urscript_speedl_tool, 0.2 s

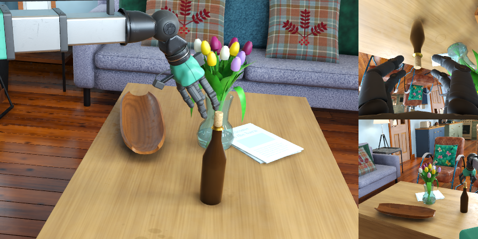R 87 448 1157, 45 87 21, -42 0 91, 58, tips 18 -37 146, 18 37 146, -18 37 146, -18 -37 146. Camera 751, 2 39 92, 100 -6 0

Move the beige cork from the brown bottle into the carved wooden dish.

speedl(in_tool([0.044, 0.000, 0.068, 0.00, 0.01, 0.00]), a=5)
rq_move(137)
set_thumb([0.000, 0.000, 0.000])
set_index([0.000, 0.000, 0.000])
set_middle([0.000, 0.000, 0.000])
set_ring([0.000, 0.000, 0.000])
